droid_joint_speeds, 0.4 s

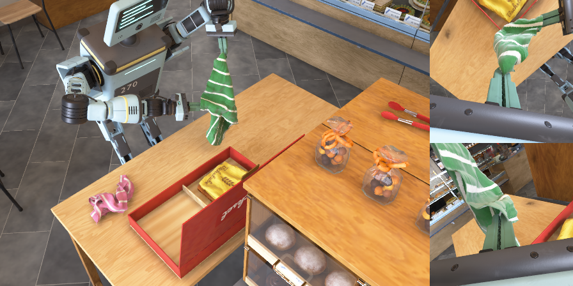R joints 134 32 -115 116 -18 -21 -45, 533 47 330, 51 85 -16, 82 -53 -21, 2. L joints 157 22 -95 63 115 -111 163, 525 174 534, 16 -1 -99, -86 -49 -13, 2. Torso joints 435. Base. Camera 1582 -834 1433, -54 48 -69, 68 73 -2

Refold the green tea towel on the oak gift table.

[-0.09, 0.28, 0.20, -0.07, -0.35, 0.67, -0.12, 1.00, -0.03, 0.04, 0.04, 0.11, 0.01, 0.00, -0.11, 1.00, 0.000, 0.000, 0.000, 0.000]
